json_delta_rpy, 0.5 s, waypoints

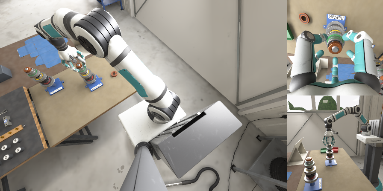R 641 288 1054, 1 0 -100, 69 73 0, 74, tips 0 -45 147, 43 -14 147, 27 36 146, -26 36 147, -42 -14 147. Base. Camera -8 158 1644, 32 -21 -92, -53 -85 0

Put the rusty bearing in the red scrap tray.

{"arm": {"position": {"x": -2.1, "y": -18.4, "z": 34.0}, "rotation": {"roll": 0.1, "pitch": 0.2, "yaw": -2.1}, "thumb": {"thumb_x": 0.0, "thumb_y": -0.5, "thumb_z": 0.0}, "index": {"index_x": 0.1, "index_y": 0.1, "index_z": -0.1}, "middle": {"middle_x": 0.0, "middle_y": 0.2, "middle_z": -0.1}, "ring": {"ring_x": 0.3, "ring_y": -0.2, "ring_z": 0.2}, "little": {"little_x": -0.1, "little_y": 0.4, "little_z": 0.1}}, "base": {"forward": 0.0, "left": 0.1, "turn_left": 0.0}}
